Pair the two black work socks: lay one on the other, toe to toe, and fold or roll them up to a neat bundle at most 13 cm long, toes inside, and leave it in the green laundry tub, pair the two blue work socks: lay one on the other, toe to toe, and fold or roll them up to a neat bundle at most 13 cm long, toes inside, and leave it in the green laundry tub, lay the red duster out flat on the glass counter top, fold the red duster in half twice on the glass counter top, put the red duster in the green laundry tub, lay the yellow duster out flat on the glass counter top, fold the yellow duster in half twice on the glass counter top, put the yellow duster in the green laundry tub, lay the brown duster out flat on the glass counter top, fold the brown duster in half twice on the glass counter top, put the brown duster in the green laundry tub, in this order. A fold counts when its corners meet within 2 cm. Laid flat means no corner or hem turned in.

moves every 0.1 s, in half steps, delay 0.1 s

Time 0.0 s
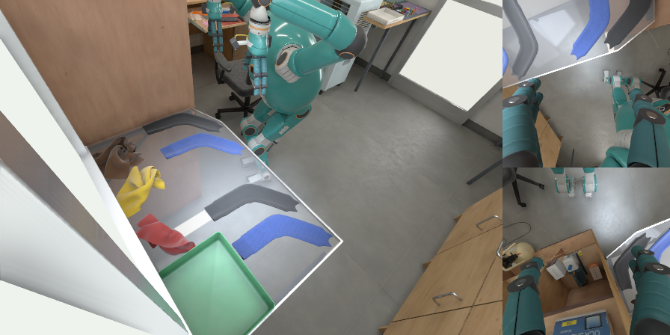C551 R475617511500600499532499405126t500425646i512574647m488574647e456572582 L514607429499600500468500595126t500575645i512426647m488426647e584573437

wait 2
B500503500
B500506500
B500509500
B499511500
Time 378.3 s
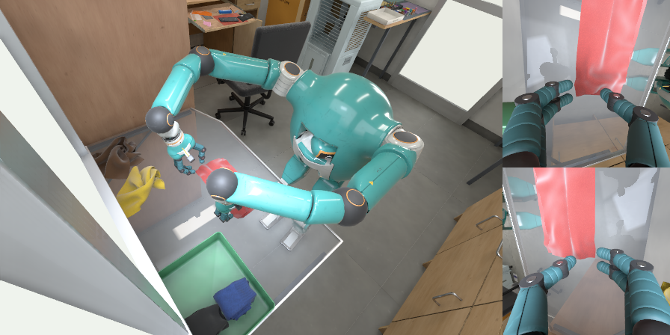C551 R470666383533594511429532438030t500476646i512523646m488523647e470608448 L507667343515595528566469568040t500530646i512472646m488472647e572617319

R490470507486502503500 L507472501490482510500
R492474506487502501500 L508474500490484510500
R496484504493502501500 L504486501494490506500
L501496501499496501500
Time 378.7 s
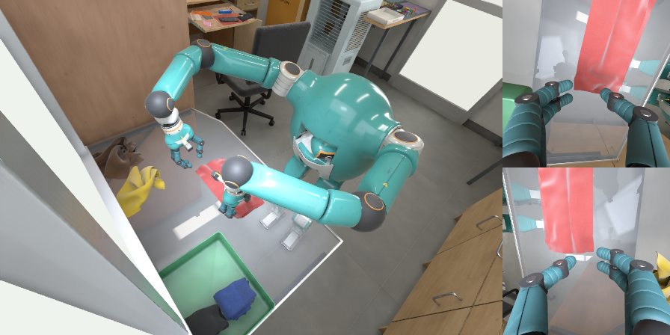C551 R468660384531595501427524436030t500476646i512523646m488523647e470605455 L508661343505598521558480579040t500530646i512472646m488472647e578613314

hold
hold
R507500504499494501500t500496500i500504500m500504500 L500498500500496500500t500499500m500501500
R514498508499488501500 L499498501499490499500t500496499i500503500m500503499
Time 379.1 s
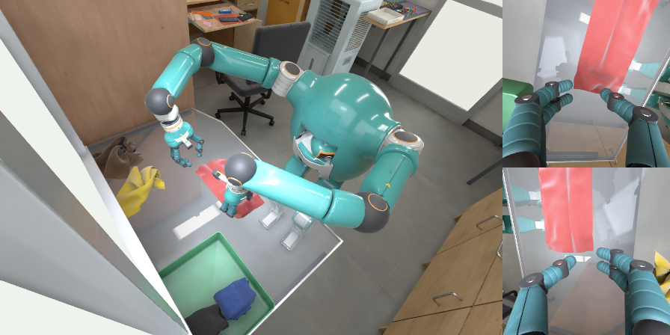C551 R468659384531595500427523436030t500476646i512523646m488523647e470605456 L508661343504598521557481580040t500530646i512472646m488472647e578612314

R518498510497484503500 L494500503497486497500t500499500i500499500m500501500
R521500507499480504500 L493502504497484497500i500500501
R523502506497478506500e503488506 L494502506497482497500
R525500506496476504500e501492504 L496502507497480497500
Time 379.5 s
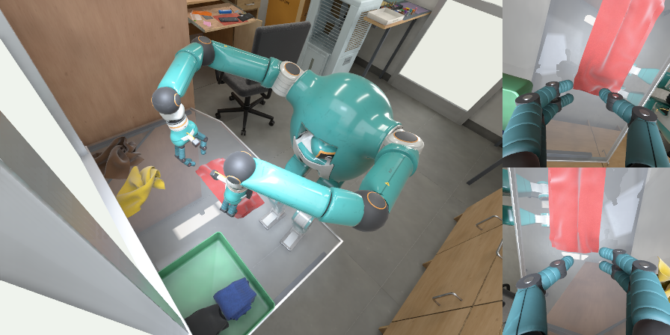C551 R472659386528596502434521428037t500472646i512527646m488527647e470605458 L507661343503598520549481585038t500528645i512473647m488473646e578612314

R527500507496474504500e501494507 L494502509497478497500i500501500
R528504506496472504500 L492502511497476497500
R530504501496470507500 L490502513494474497500
R531502500496468507500 L492504511494474497500
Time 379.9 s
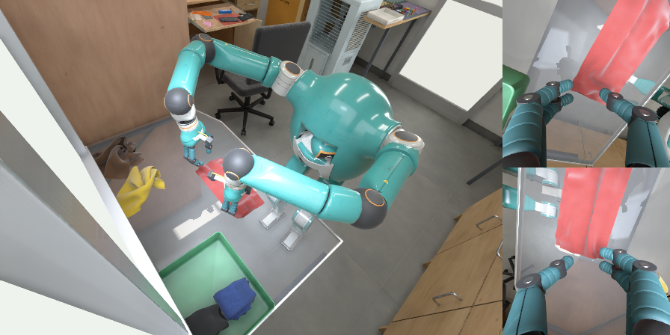C551 R478660388524597504449516416038t500472646i512527646m488527647e470603459 L506661345502598518534482592038t500528646i512473647m488473647e577611316

R531502500494466506500 L490504513496474496500
R533504498494466506500 L489504514496472496500
R533506498494466506500 L487504516496472496500
R534506497496466507500 L490506516496472496500
